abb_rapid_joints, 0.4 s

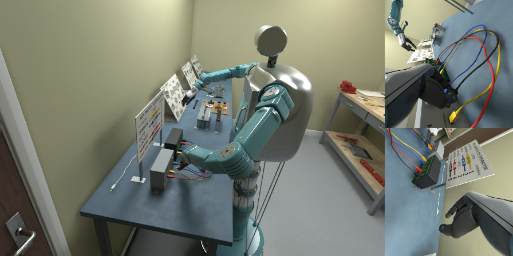R joints 28 78 -42 115 71 -33 -32, 452 -343 213, 40 -17 -90, 52 85 7, 10, tips 16 29 124, 15 65 125, 6 43 74. L joints 52 54 -91 104 74 -18 -57, 395 155 62, 42 -8 -91, 5 100 -7, 1, tips 15 -34 124, 16 -56 125, 6 -44 65. Torso joints 463. Base. Camera 287 1014 770, 7 -88 -48, -99 -12 8
T_ROB_R: MoveAbsJ [27.7,78.3,-41.7,114.9,71.4,-33.4,-32.3], vmax, fine, tool0;
T_ROB_R: g_MoveTo 10.2;
T_ROB_R: Set_thumb [15.5,28.8,124.3];
T_ROB_R: Set_index [15.1,64.7,125.3];
T_ROB_R: Set_middle [6.1,43.3,74.1];
T_ROB_L: MoveAbsJ [51.5,54.3,-91.4,104.1,73.8,-18.2,-56.7], vmax, fine, tool0;
T_ROB_L: g_MoveTo 1.1;
T_ROB_L: Set_thumb [14.7,-34.1,123.8];
T_ROB_L: Set_index [16.1,-56.3,124.8];
T_ROB_L: Set_middle [6.3,-44.2,65.4];
Set_torso [463.3];
Set_base [0.0,0.0,0.0];

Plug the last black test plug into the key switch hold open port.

T_ROB_R: MoveAbsJ [27.7,78.3,-41.7,114.9,71.4,-33.4,-32.4], vmax, fine, tool0;
T_ROB_R: g_MoveTo 10.3;
T_ROB_R: Set_thumb [15.9,28.6,124.3];
T_ROB_R: Set_index [14.9,64.4,125.2];
T_ROB_R: Set_middle [5.7,43.5,73.8];
T_ROB_L: MoveAbsJ [51.6,53.5,-91.8,102.5,75.5,-17.6,-58.6], vmax, fine, tool0;
T_ROB_L: g_MoveTo 0.0;
T_ROB_L: Set_thumb [15.4,-38.9,122.6];
T_ROB_L: Set_index [16.3,-52.3,123.5];
T_ROB_L: Set_middle [6.2,-44.1,65.2];
Set_base [-0.1,0.0,0.0];
